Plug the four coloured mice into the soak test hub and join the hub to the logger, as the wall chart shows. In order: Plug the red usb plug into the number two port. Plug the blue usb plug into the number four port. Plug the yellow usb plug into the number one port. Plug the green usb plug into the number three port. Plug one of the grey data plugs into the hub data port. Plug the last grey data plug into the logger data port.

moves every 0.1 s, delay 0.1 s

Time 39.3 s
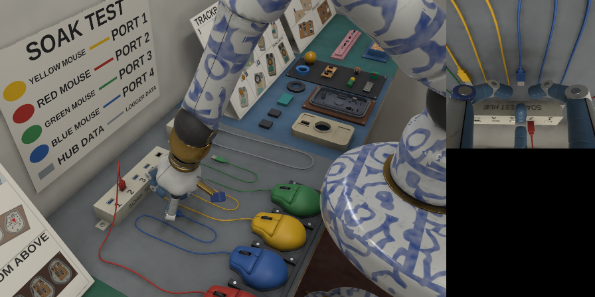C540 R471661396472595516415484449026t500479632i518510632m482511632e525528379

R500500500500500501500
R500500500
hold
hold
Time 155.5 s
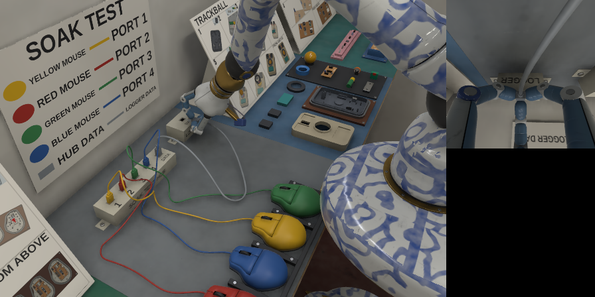C540 R481657464453584527420473446013t500485632i513508632m489507631e528534409

R502503500495500492500i494496496m506496495e504500507
R496499505495500492500t500505497i494495495e475514471
R496499501493500488500i494495496e465523458
R497499499491500484500t500504498i495496497m505497496
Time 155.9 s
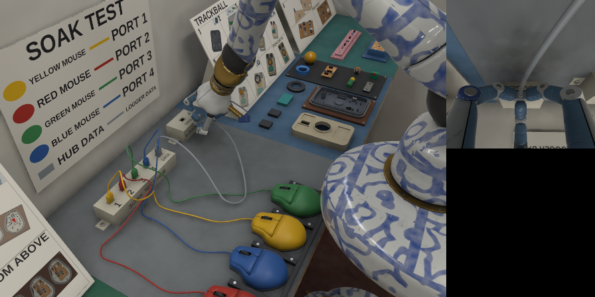C540 R484658463463591520418478448012t500485632i512508631m489507631e527534407

R499501502491501482500i494496496m506496495
R499502501491501483500t500505497i493495495m507496494
R499502500492501485500m507495494
R500502501494500489500t500504498i494496496m506496495
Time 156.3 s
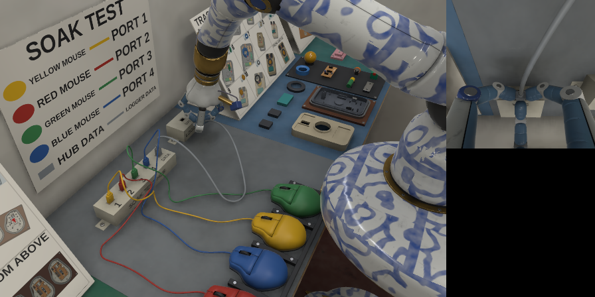C540 R484659462486599507414491450012t500485631i512508631m489506631e516545398

R500502501497500494500i496496497m505497496
R500501500499500498500t500503499
hold
hold
